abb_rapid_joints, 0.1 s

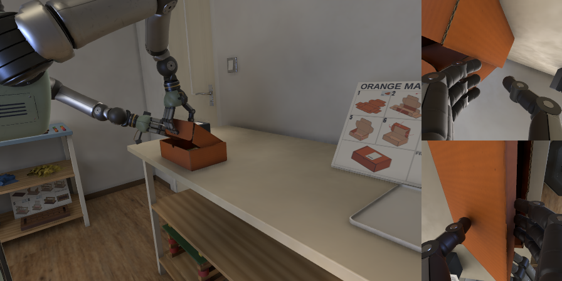R joints 115 4 -117 89 -64 16 -2, 565 15 138, 16 0 -99, -99 4 -16, 59, tips 0 -39 145, 23 38 147, 0 38 146, -23 38 147. L joints 61 68 -97 122 11 -20 -2, 579 152 99, 76 -55 -35, 46 83 -31, 30, tips 0 25 145, 23 -23 147, 0 -23 147, -23 -23 147. Torso joints 702. Base. Camera 56 -864 326, 57 78 -24, 80 -60 -7
T_ROB_R: MoveAbsJ [115.1,3.9,-116.8,89.4,-64.5,15.9,-2.4], vmax, fine, tool0;
T_ROB_R: g_MoveTo 58.9;
T_ROB_R: Set_thumb [0.0,-38.5,144.9];
T_ROB_R: Set_index [23.0,37.9,146.6];
T_ROB_R: Set_middle [0.0,38.0,146.4];
T_ROB_R: Set_ring [-23.0,38.1,146.6];
T_ROB_L: MoveAbsJ [61.1,68.5,-96.9,122.2,10.7,-20.0,-2.1], vmax, fine, tool0;
T_ROB_L: g_MoveTo 30.3;
T_ROB_L: Set_thumb [0.0,24.7,144.8];
T_ROB_L: Set_index [23.0,-22.9,146.5];
T_ROB_L: Set_middle [0.0,-23.3,146.9];
T_ROB_L: Set_ring [-23.0,-23.1,146.6];
Set_torso [702.0];
Set_base [0.0,0.0,0.0];

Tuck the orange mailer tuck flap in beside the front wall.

T_ROB_R: MoveAbsJ [115.0,4.1,-116.9,89.6,-64.3,15.4,-2.3], vmax, fine, tool0;
T_ROB_R: g_MoveTo 57.0;
T_ROB_R: Set_thumb [0.0,-39.0,144.8];
T_ROB_R: Set_index [23.0,36.1,146.6];
T_ROB_R: Set_middle [0.0,35.5,146.9];
T_ROB_R: Set_ring [-23.0,35.3,146.6];
T_ROB_L: MoveAbsJ [60.9,68.0,-97.2,121.9,10.6,-20.4,-2.7], vmax, fine, tool0;
T_ROB_L: g_MoveTo 30.6;
T_ROB_L: Set_thumb [0.0,25.8,144.8];
T_ROB_L: Set_index [23.0,-25.8,147.5];
T_ROB_L: Set_middle [0.0,-24.0,146.3];
T_ROB_L: Set_ring [-23.0,-23.6,146.5];
Set_base [-0.1,0.0,0.0];
